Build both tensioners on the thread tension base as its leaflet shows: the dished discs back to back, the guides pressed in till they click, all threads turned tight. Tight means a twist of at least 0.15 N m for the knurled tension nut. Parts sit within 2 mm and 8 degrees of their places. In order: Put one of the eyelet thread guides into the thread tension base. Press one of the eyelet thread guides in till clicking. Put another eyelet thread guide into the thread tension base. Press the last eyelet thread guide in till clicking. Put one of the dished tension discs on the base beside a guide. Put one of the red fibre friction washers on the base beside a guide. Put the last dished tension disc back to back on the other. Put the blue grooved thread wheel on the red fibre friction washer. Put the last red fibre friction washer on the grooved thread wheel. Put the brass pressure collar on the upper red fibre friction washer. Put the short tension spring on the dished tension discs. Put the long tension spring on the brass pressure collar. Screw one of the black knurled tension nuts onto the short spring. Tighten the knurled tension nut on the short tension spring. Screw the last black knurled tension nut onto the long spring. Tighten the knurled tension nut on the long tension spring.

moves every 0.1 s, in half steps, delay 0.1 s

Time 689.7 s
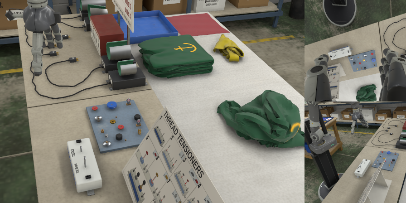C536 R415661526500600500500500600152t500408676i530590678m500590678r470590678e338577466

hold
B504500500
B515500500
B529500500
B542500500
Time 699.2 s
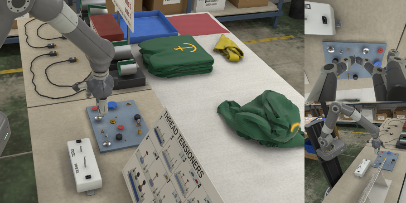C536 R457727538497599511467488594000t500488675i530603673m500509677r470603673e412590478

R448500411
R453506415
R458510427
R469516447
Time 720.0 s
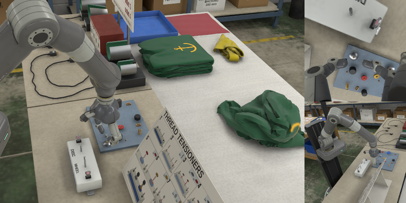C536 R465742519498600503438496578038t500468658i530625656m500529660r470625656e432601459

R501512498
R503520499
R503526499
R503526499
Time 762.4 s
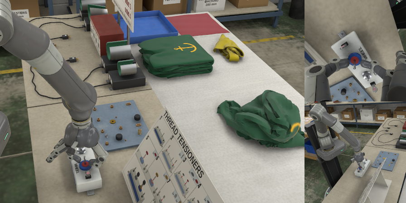C536 R452738480500600500404500527028t500473658i530618662m500524660r470620661e415589436

R509482546500514500500
R516492572501522503500i500501499m500501500r500501499
R522496589501526503500r500502498
R523498596500530500500i500503497
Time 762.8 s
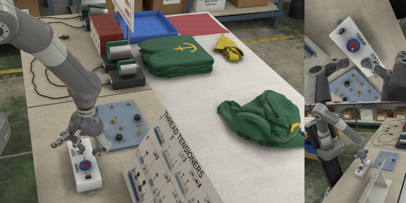C536 R454735492499600500408499539030t500472658i530621660m500525660r470623659e416589440

R521500600500532500500i500504497
R523502601502530501500r500503497
R524504599502530501500i500503497
R523504596502532501500
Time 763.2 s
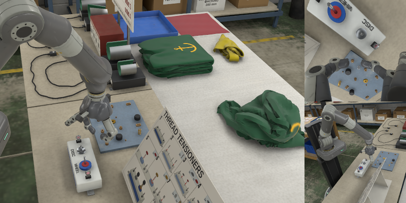C536 R459735515498600501420498560030t500472658i530624657m500525660r470622659e425594452

R523506601503532499500
R524510599503530499500
R523514596503530499500
R520516588503528499500
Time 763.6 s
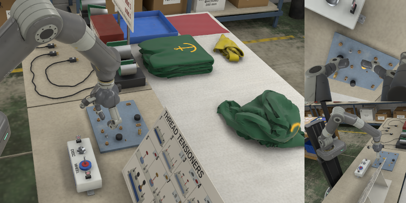C536 R465737537498600502438497578030t500472658i530625657m500525660r470622659e432602467

R518518576502524501500
R513522555503518499500
R509524530
R502518513501502498500
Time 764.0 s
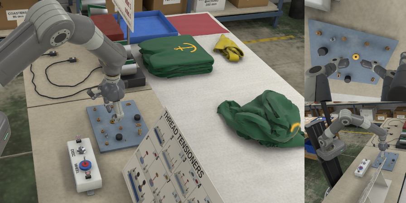C536 R468742552498600503451497587030t500472658i530625657m500525660r470622659e436611479

R501508503
hold
hold
hold
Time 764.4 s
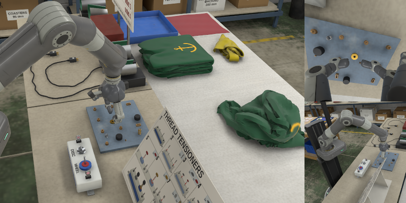C536 R468743553498600503452497588030t500472658i530625657m500525660r470622659e437612481

R500510500
R500520500
R500526500
R500528500
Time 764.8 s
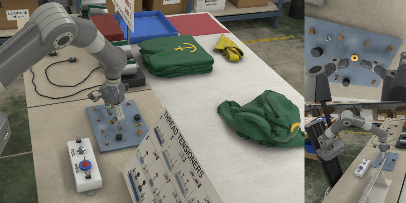C536 R468746553498600503452497587030t500472658i530625657m500525660r470622659e438614481

R498524499
R501516498t500504500m500496500r500502498
Rt500508500m500493500
Rt500502500i500498502m500497499r500502498
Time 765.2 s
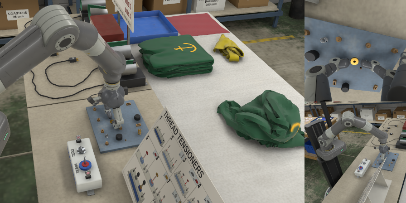C536 R468750552499600502452497588026t500474658i530625657m500523660r470622660e439616483

Rt500503499i500493506m500495498r500498501
Rt500503498i500493506m500494497r500494505
Rt500503499i500492506m500495498r500492506
Rt500503499i500492506m500496499r500494504
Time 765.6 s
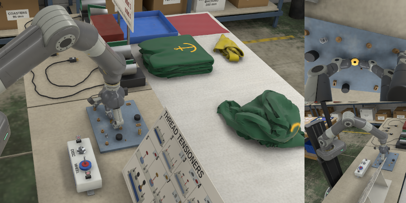C536 R468751552499600503452497588017t500478657i530619661m500518658r470616665e439616483

Rt500503499i500492506r500495504
Rt500504499i500492506m500495499r500496503
Ri500492505
Rt500505499i500492505m500494498
